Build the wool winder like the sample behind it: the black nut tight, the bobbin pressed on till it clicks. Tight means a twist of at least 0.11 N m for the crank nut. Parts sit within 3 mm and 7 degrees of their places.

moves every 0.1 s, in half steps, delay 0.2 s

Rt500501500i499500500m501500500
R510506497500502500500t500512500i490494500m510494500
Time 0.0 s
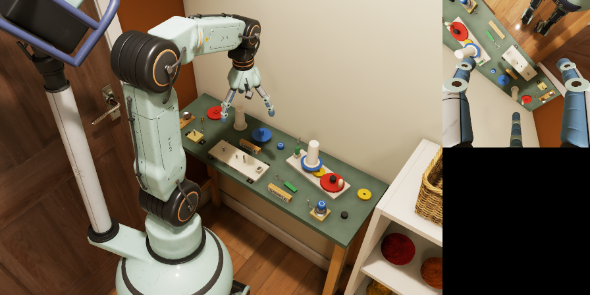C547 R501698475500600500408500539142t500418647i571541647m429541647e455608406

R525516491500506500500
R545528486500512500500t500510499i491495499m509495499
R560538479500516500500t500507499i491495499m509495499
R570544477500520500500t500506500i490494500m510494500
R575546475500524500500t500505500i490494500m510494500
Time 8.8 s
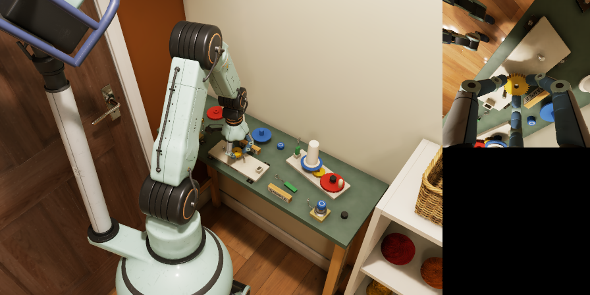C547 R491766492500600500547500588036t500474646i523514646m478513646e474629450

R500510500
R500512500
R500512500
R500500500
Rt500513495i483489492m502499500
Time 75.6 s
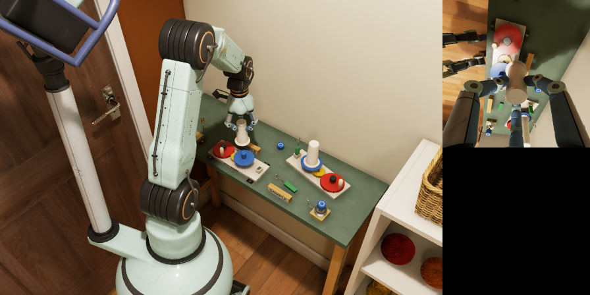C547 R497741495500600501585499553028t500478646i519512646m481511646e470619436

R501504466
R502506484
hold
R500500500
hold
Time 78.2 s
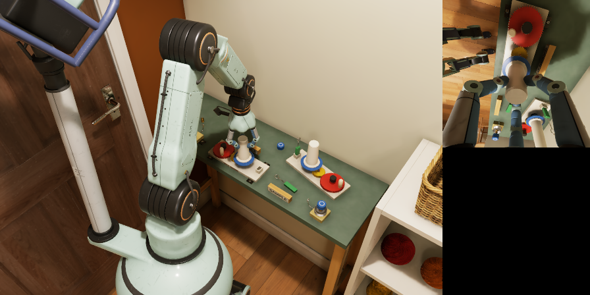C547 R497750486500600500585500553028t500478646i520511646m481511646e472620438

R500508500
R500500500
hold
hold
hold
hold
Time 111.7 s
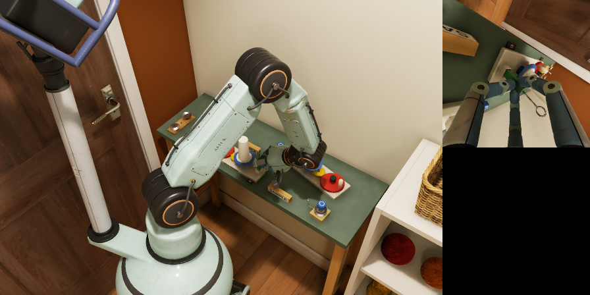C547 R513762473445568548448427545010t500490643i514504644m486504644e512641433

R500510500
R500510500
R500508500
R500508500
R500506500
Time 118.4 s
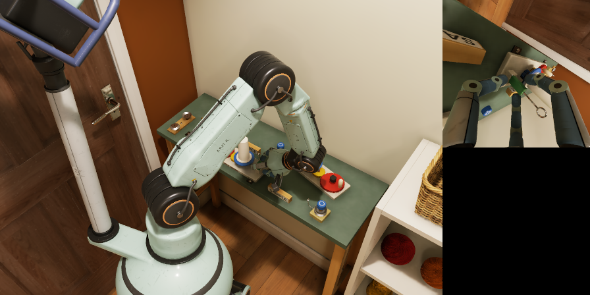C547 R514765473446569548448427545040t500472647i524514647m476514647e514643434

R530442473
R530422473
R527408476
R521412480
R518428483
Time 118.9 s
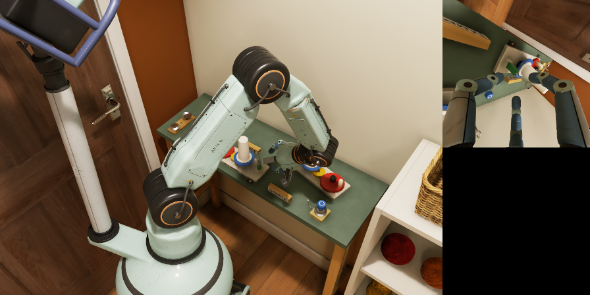C547 R521747467446569549448427545050t500467647i528517647m471517647e507632425

R513448490
R509468495
R503484497
hold
R500500500
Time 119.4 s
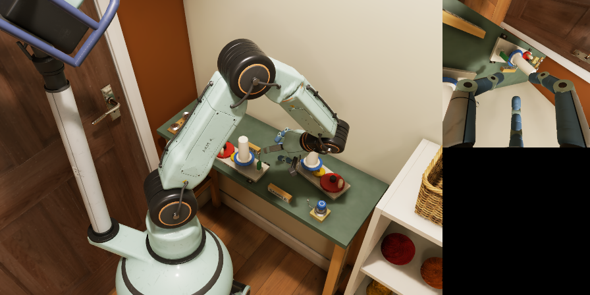C547 R524735464446569548448427545050t500467647i528517647m471517647e502627421

hold
hold
hold
hold
hold
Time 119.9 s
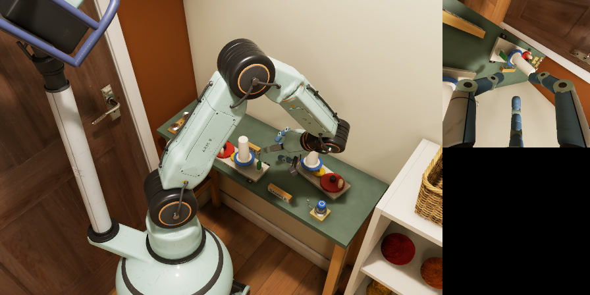C547 R524735464445568548448427544050t500467647i528517647m471517647e502627421

hold
hold
hold
hold
hold
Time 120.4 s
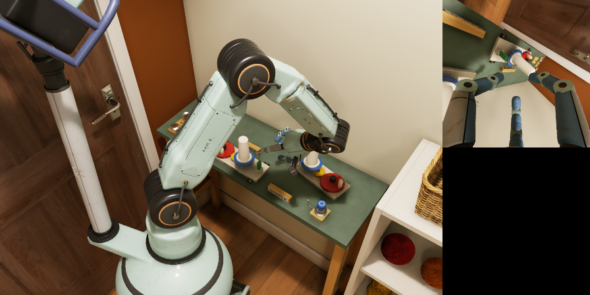C547 R524735464445568548448427544050t500467647i528517647m471517647e502627422

done
